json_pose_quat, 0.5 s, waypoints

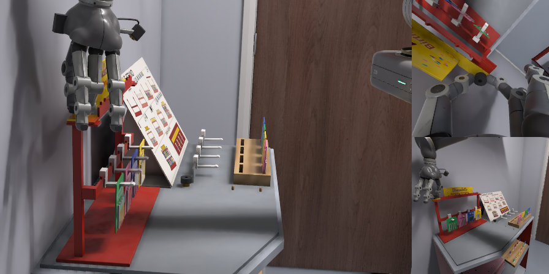R 802 145 313, 16 -4 -99, -36 93 -10, 22, tips 0 -24 175, 30 101 174, 0 22 177, -30 101 174. Base. Camera 775 1270 564, -17 -95 -27, -99 17 4
{"arm": {"position": [0.802, 0.145, 0.313], "rotation": [0.077, -0.186, 0.979, -0.035], "gripper": 0.022, "thumb": [0.000, -0.024, 0.175], "index": [0.030, 0.101, 0.174], "middle": [0.000, 0.022, 0.177], "ring": [-0.030, 0.101, 0.174]}, "base": [0.000, 0.000, 0.000]}

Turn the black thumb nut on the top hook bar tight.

{"arm": {"position": [0.803, 0.146, 0.313], "rotation": [0.069, -0.352, 0.932, -0.050], "gripper": 0.032, "thumb": [0.000, -0.029, 0.175], "index": [0.030, 0.108, 0.170], "middle": [0.000, 0.026, 0.177], "ring": [-0.030, 0.104, 0.172]}}
